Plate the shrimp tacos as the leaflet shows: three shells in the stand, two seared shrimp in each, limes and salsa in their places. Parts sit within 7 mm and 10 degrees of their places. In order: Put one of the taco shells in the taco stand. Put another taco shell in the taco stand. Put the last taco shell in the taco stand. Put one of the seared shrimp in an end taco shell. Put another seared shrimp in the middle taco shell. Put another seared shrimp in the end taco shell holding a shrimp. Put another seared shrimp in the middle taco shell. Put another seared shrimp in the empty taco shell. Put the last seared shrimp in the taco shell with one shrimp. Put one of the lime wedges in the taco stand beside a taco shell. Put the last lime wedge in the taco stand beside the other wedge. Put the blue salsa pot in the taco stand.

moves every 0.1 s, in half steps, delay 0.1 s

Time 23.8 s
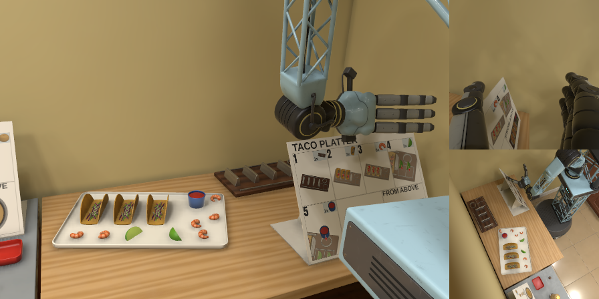C522 R605562478590506544544478413152t500408676i530590678m500590678r470590678e543448411

hold
Ri500503499r500503499
Ri500513494r500513494
Ri500520490r500520490
Ri500528483r500528483
Ri500522485r500522485
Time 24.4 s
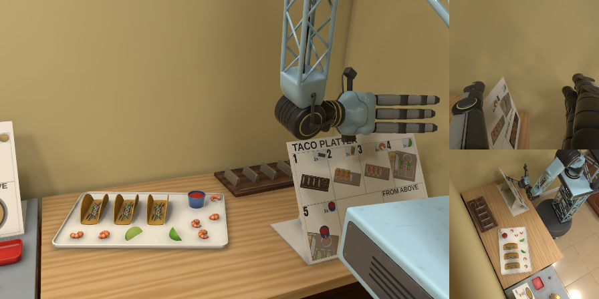C522 R605562478590506544544478413152t500408676i530605671m500590678r470605671e543448411

Ri500512491r500512491
Ri500506495r500506495
Ri500503497r500503497
hold
R495498509502496501500t500504500i500502498m500497500r500502498
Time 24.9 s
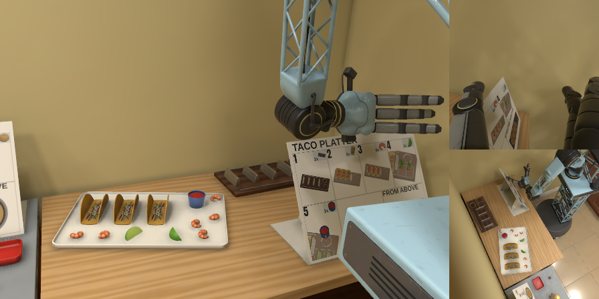C522 R605562478590506544544478413152t500407676i530622659m500590678r470622659e543448411

R486492522503492504500t500507500m500493500
R470484545507482508500t500510500m500490500
R455476569510474512500t500510500m500490500
R443470588510466514500t500510499m500490499
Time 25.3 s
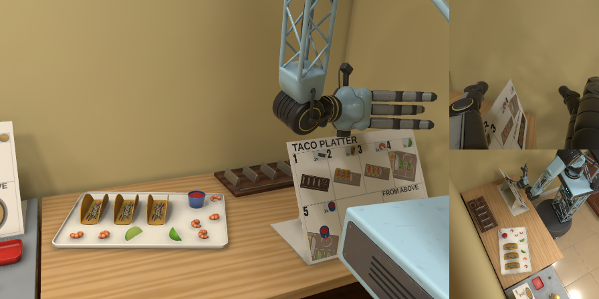C522 R601560484585508551552483416142t500416676i530622660m500581679r470622660e544446409

R436464597512460515500t500508499m500490499
R431464597512458515500t500507500m500489500
R429464596510456514500t500506500m500489500
R427466597504456513500t500507500m500489500
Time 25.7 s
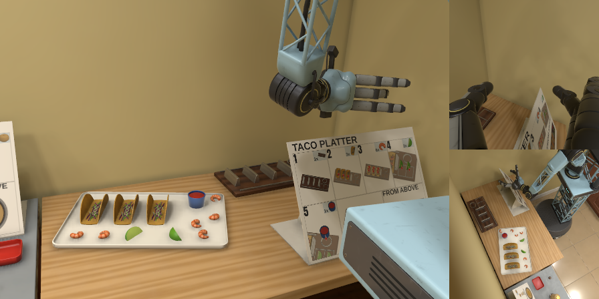C522 R588553504569511572572495431119t500425676i530622660m500568678r470622660e548441406

R429470598502454513500t500507500m500489500
R429478598499452511500t500508500m500489500
R428490600495448506500t500508499m500489500
R431506597487448502500t500509500m500488500
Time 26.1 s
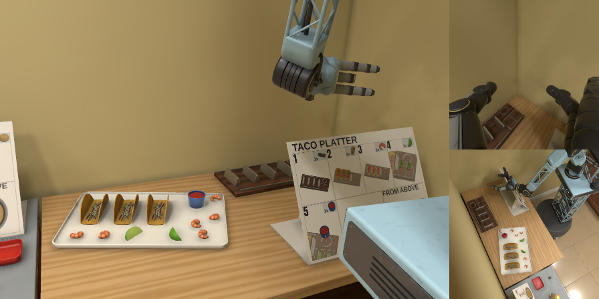C522 R571548526539515591592502460095t500434676i530622659m500553678r470622660e555438407

R437524596479448501500t500509500m500488500
R443546588472448497500t500509500m500488500
R451566581465448493500t500509500m500488500e544514550
R462584568458452489500t500509500m500488500
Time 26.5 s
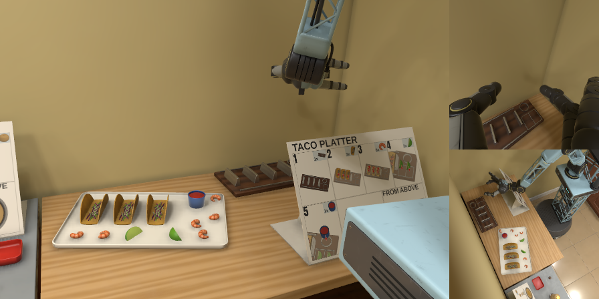C522 R559555543512528595599497488074t500443676i530622659m500541678r470622659e560439412

R470594557453456487500t500509500m500488500
R477596544448460487500t500511500m500488500
R483596536445464485500t500512500m500495500
R485582528446468483500t500512500m500495500
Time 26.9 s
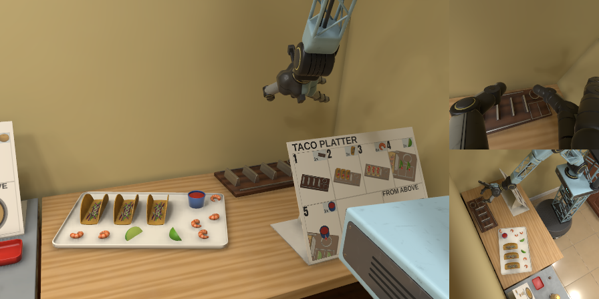C522 R552574554491556582598490518050t500454676i530622659m500527678r470622659e568444424

R485562519448474479500t500512500m500497500
R486540513451478481500t500512500
R486518509461486484500t500512500
R491506504471492487500t500503499m500494499
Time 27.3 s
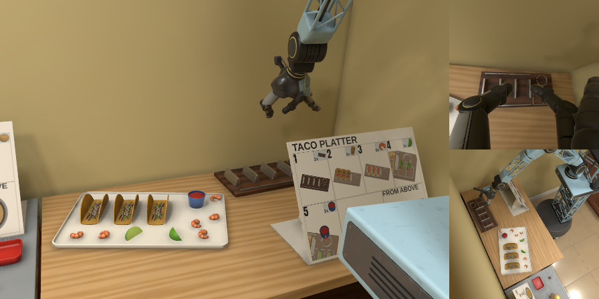C522 R549586557489581557592486538033t500467676i530622659m500523678r470622659e575450434

R492498503484496492500t500511496i500499500m500481493r500499500
R496498500493498496500t500503500i500503497m500501500r500503497
Rt500503500i500503497m500501500r500503497
Rt500500502i500503497m500510504r500503497
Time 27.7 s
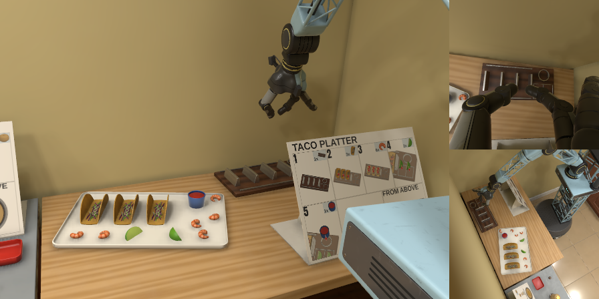C522 R549586557492587548590486541019t500475675i530620661m500517676r470620661e574453436

R498500499i500503497m500505502r500503497
Ri500503497r500503497
Ri500506494r500503497
R500504500r500503497
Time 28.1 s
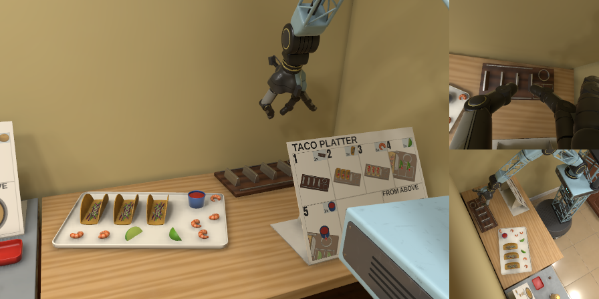C522 R548586557491587548590486541024t500475676i530618663m500522678r470618663e574453436

R500512500r500503497e507512504
R500526500e508526502
R502538501r500505496e504540500
R500550500r500506495e499548502
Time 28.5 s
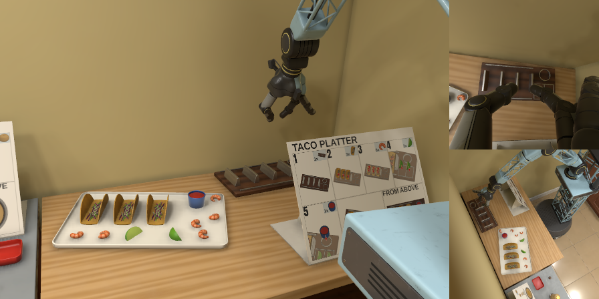C522 R548590557491587548590486542024t500475676i530619662m500522678r470615665e575456437

R500556500e497552505
R500552500r500505496e498550504
R502548501r500505496e499548502
R500544500r500505496e500546500
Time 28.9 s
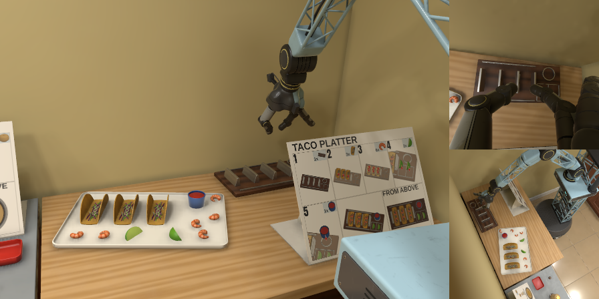C522 R548601558491587548590486542024t500475676i530619662m500522678r470620661e574466437

R500546500r500504496e500546500
R500544500e500546500
R501544498e501544498
R501544498e500546500
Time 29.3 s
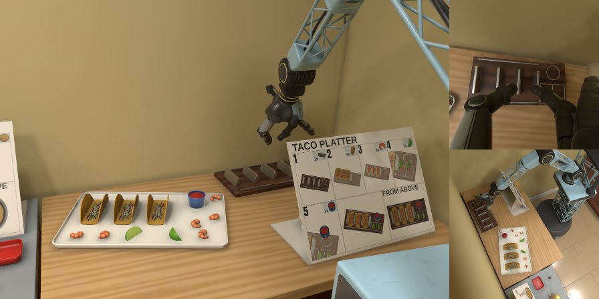C522 R548610557491587548590486542024t500475676i530619662m500522678r470624657e574475437

R500544500e500546500
R500544500e500546500
R500544500e502546501
R500542500e501544498
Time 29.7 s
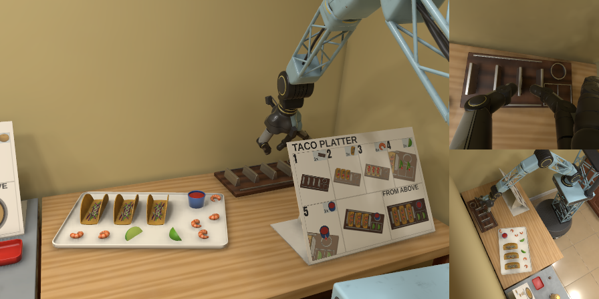C522 R548619557491587548590486541024t500475676i530619662m500522678r470625657e574484437

R502530501e502538496
R500514500e502522496
Re501508498
hold
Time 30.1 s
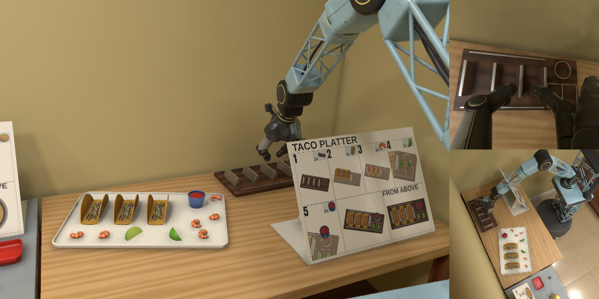C522 R548624557491587548590486541024t500475676i530619662m500522678r470625657e575491436

hold
hold
hold
R498512504
R498526508
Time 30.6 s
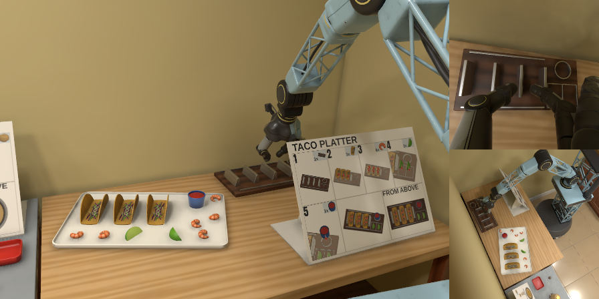C522 R548624557491587548590486541024t500475676i530619662m500522678r470625657e575492437

R494546515498500499500
R493554519
R493552514
R494540511
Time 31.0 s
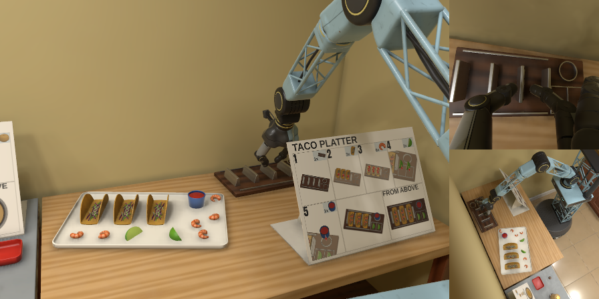C522 R547632560492588547590486542024t500475676i530619662m500522678r470625657e573497441

R497526505
R498520504
hold
hold
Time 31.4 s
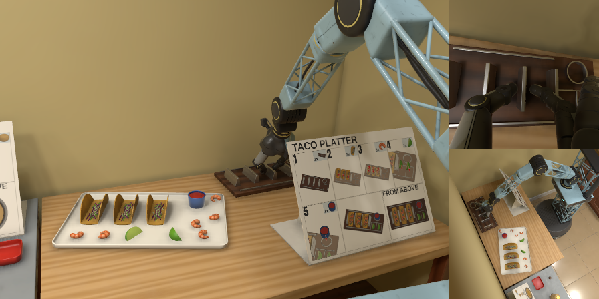C522 R546639562492588547590486542024t500475676i530619662m500522678r470625657e572502444

R500498500
Rt500504500m500496500
Rt500506500m500495500
Rm500494500
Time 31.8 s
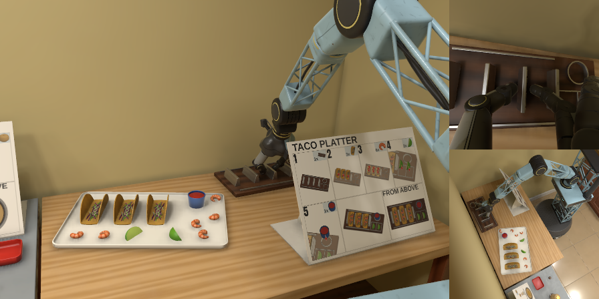C522 R546639562492588547590486542023t500475676i530619662m500521678r470625657e572502444

Rt500506500m500494500
Rt500506500m500494500
Rt500501500m500494500
Rt500504498m500495498
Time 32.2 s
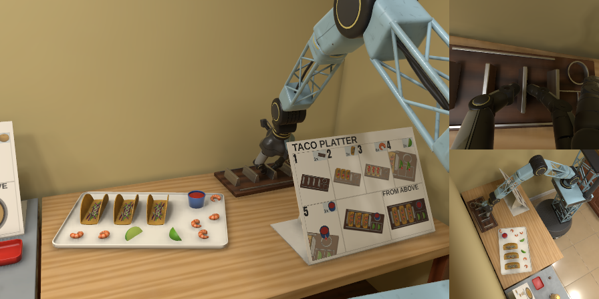C522 R546639562492588547590486542011t500481677i530619662m500515679r470625657e572502444

Rt500511495i500503498m500484492r500495505
Rt500519492i500499501m500475487r500493506
Rt500521491i500495504m500472486r500493506
Ri500492506m500473486r500492506
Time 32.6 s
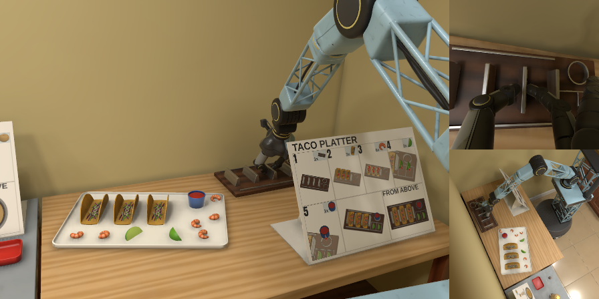C522 R546639562492588547590486542007t500482676i530619662m500513678r470620661e572502444

Ri500492506r500492506
Ri500494504r500492506
Ri500493504r500492505
Ri500495503r500492505
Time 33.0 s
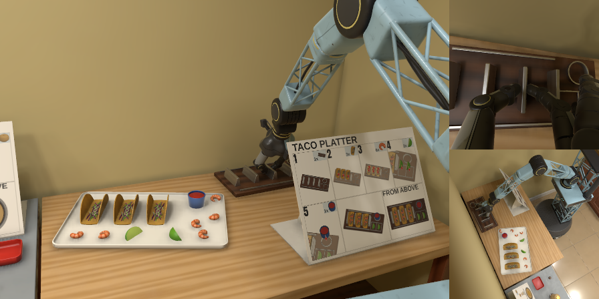C522 R546639562492588547590486542007t500483676i530610669m500513678r470611668e572502444

R502500496i500494504r500492505
R506498488i500493504r500492504
R512498477i500495503m500472486r500494503
R516498465
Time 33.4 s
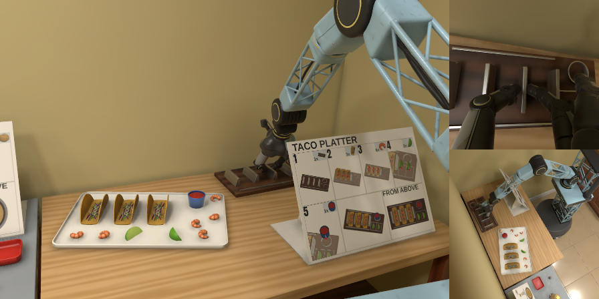C522 R547639560492588548590486542007t500483676i530601674m500513678r470600674e572501443

R516498461i500498501r500496502
R515498463500502500500
R513498466t500514494i500499500m500478490
R509498478500500500500t500505498i500501500m500492497r500501499
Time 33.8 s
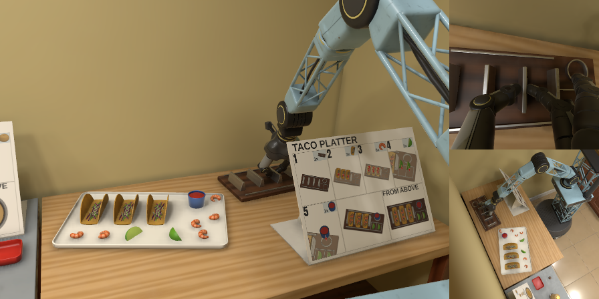C522 R550639553492587548590486541007t500483676i530600675m500513678r470596676e573496440

Rt500499500m500500499r500503499
Rm500500499
Rt500499500m500500499
Rt500499500m500501500
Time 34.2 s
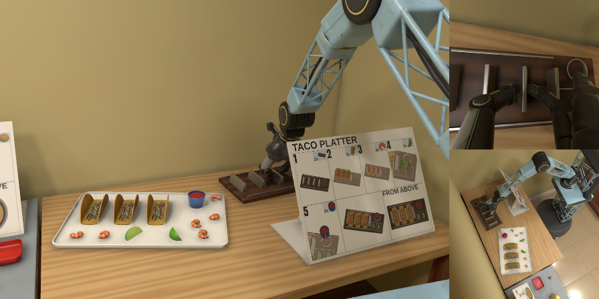C522 R550638552492587548590486541010t500481676i530601674m500515678r470600675e574496440

Rt500497500m500502500
Rt500496500m500504500
Rm500503500
Rt500499500i500508495m500503500r500511493
Ri500514491r500518488
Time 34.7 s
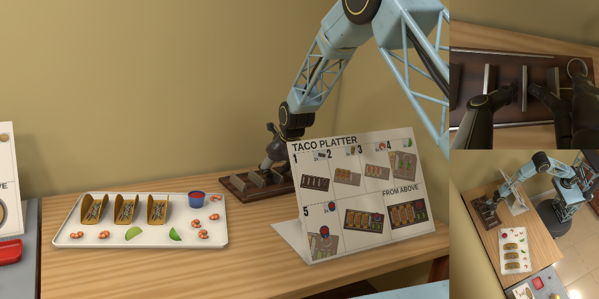C522 R550638552492587548590486541018t500478676i530601674m500518678r470600675e573496440

Ri500512492r500519487
Ri500515488r500515489
Ri500511490r500509493
Rr500505496
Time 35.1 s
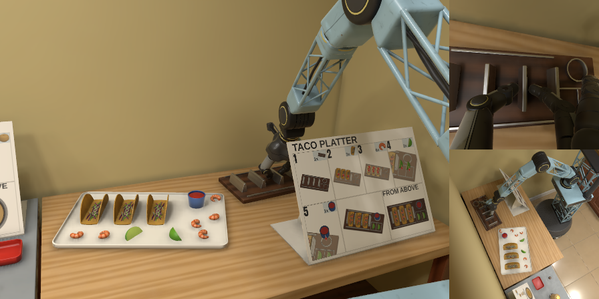C522 R550638552492587548590486541019t500478676i530619662m500520678r470622659e573496440

Ri500505496r500502498
R500490500i500503498r500501499
R500476500
R495452497t500501500m500499500r500503497
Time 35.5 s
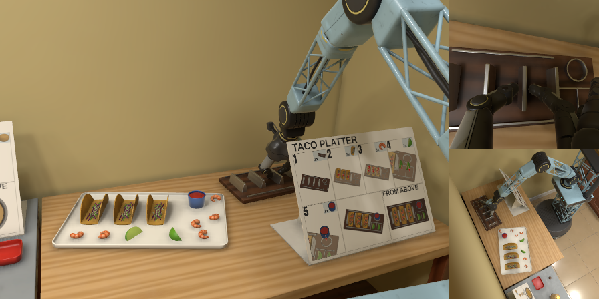C522 R550637552492587548590486541019t500478676i530625657m500520678r470623659e574495439

R484428492
R458422480502502501500
R425434467503504499500
R402458458503504499500e424478442
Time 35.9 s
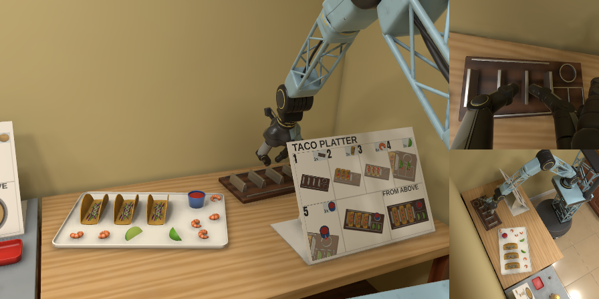C522 R543623549492587549591486540017t500479676i530625657m500519678r470623659e569487430

R396478457505506498500e423488449
R403490456507508499500
R402498455506506501500
R397500455504506500500
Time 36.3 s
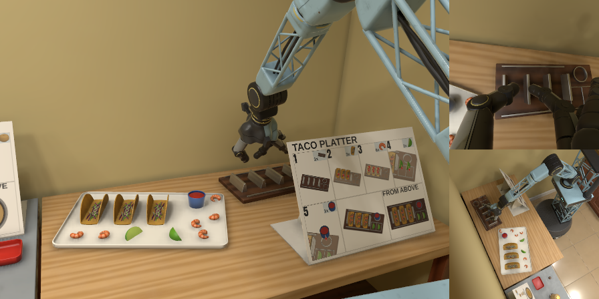C522 R525620541494585552592485536017t500479676i530625657m500519678r470622659e557485422

R397498455504508500500
R392498452504508500500
R386500450504508500500
R386500450502508501500
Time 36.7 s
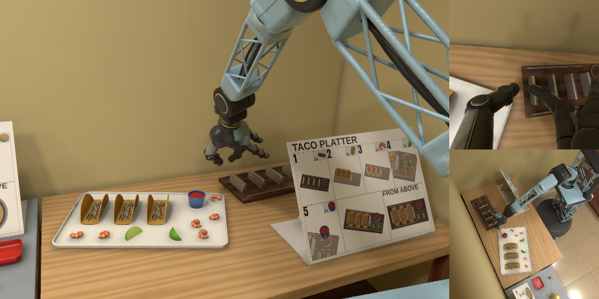C522 R501620530496584555594485530017t500479676i530625657m500519678r470622659e534490407

R386500450500508500500
R385500449498508499500
R383500448499508497500e433540447
R384498451499508497500e440540451
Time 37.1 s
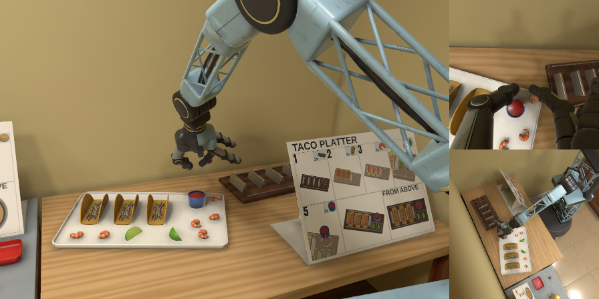C522 R478620520499584554596485525017t500479676i530625657m500519678r470622659e520497396

R386498450499508497500
R384498451498508499500
R383500448496506498500
R384500451496506495500
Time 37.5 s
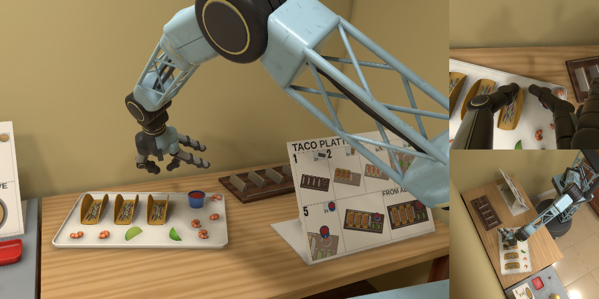C522 R455619510503585553597484520017t500479676i530625657m500519678r470622659e508506388

R385500451494508495500
R384502451494508495500
R386502450495506493500
R388502451495506493500
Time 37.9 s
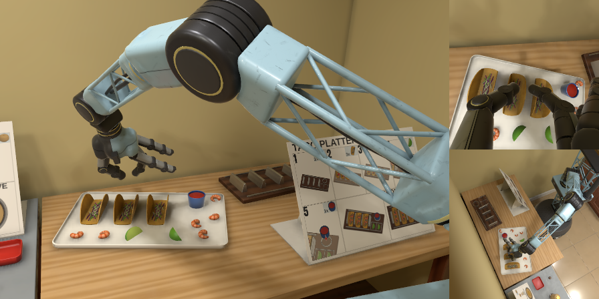C522 R435620501509587549597481516017t500479676i530625657m500519678r470622659e501517386

R393506453496504495500
R402510458496504498500
R423512466498502499500
R447514477
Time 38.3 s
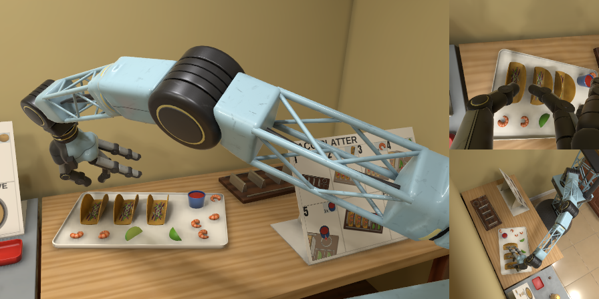C522 R414621492514588546597478513017t500479676i530625657m500519678r470622659e494535389

R472514490
R489508499
R497502501
hold
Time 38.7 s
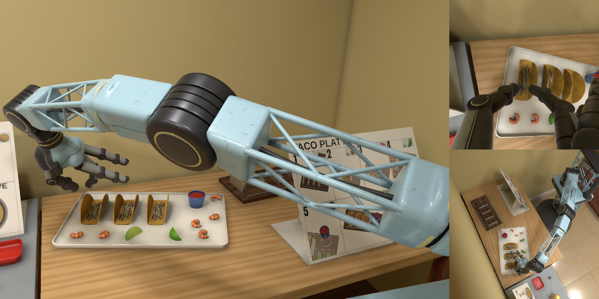C522 R408623489514587546597477513017t500479676i530625657m500519678r470622659e492545391

hold
hold
hold
R496508507500504500500
R494518512500508500500
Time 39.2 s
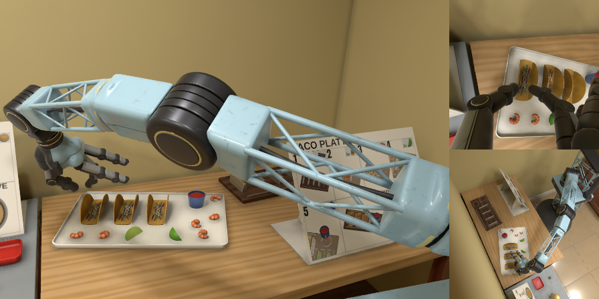C522 R408623489514588546597478513017t500479676i530625657m500519678r470622659e492545391

R493528517500510500500
R494528515500510500500
R498524512500508500500
R500522509e522590557
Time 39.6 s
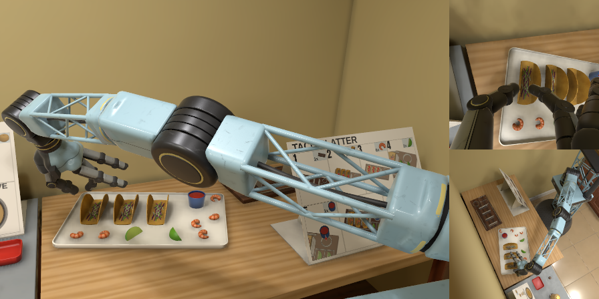C522 R407627492517587546597478507017t500479676i530625657m500519678r470622659e493558399

R500512504498502499500e515564540
Re509536521
hold
R501500498
